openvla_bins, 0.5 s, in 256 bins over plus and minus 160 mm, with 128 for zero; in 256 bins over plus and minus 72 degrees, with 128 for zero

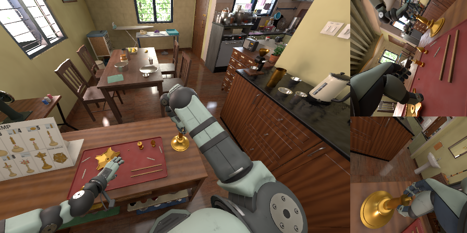R 34 79 687, -1 69 72, 73 50 -46, 27, tips 13 19 104, 20 58 105, 5 59 105, -8 34 55. L -281 260 579, -10 34 93, -32 88 -36, 52, tips 13 -7 105, 18 -72 105, 3 -72 105, -10 -72 102. Base. Head -27 46. Camera 1548, 0 -70 -72

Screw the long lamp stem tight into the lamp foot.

128 128 128 128 136 136 17 130 152 119 127 115 124 128 116 123 128 128 126 128 128 128 128 128 128 166 128 128 128 128 128 128 128 128 128 128 128 128 128 128 128 128 128
